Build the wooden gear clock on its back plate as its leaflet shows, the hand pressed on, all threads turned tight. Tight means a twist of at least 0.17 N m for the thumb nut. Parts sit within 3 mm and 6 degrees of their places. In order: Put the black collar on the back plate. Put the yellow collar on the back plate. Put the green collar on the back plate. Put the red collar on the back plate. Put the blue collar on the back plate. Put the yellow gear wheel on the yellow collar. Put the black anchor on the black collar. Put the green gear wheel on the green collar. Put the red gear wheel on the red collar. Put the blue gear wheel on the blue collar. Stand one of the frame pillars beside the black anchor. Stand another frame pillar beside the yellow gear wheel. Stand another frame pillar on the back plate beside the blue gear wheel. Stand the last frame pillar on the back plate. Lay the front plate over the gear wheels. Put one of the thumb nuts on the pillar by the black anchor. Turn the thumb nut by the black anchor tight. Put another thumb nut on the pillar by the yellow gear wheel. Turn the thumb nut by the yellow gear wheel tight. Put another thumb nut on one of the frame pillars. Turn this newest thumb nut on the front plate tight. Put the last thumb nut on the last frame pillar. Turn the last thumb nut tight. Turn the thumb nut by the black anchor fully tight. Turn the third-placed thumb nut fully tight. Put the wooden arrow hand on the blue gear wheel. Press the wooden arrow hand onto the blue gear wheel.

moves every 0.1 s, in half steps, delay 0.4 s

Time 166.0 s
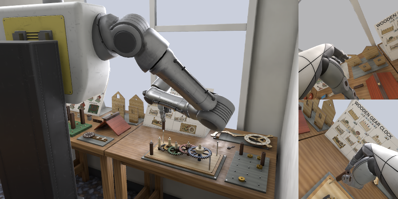C517 R514615532500600500525500597003t516537633i517565635m507549568r489546560e552571431 L427561593500600500467500406104t509510633i525388635m506387635r489387631e331493550

R499506498t501512496
R497508499t501512496
R499506498t501512496
Rt501512496
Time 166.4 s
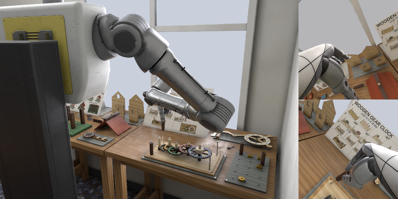C517 R514616532499600501525500597003t516537633i517565635m507549568r489546560e552571429 L427561593500600500467500406104t509510633i525388635m506387635r489387631e331493550

Rt501512496
R499498498t501512496
Rt501512496
R499504498t501512496
